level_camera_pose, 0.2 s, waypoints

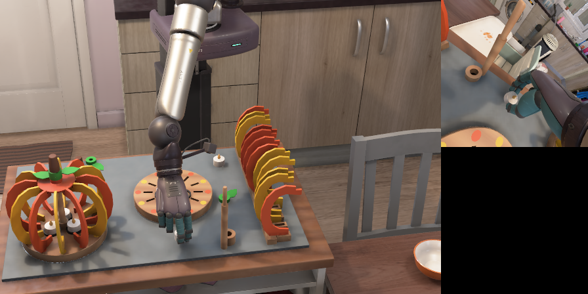R -82 1025 1176, 0 100 0, 21 0 -98, 28, tips 15 24 125, 24 66 126, 7 67 126, -10 40 66, -22 39 60. Base. Camera 1076, 1 56 83, 100 -1 0
R480756544500600500521500402028t500500500i500500500m500500500r500500500l500500500 B500500500

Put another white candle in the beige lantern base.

R479752551500600500521500402011t501512497i499495499m500498498r500500498l501500498 B499500500
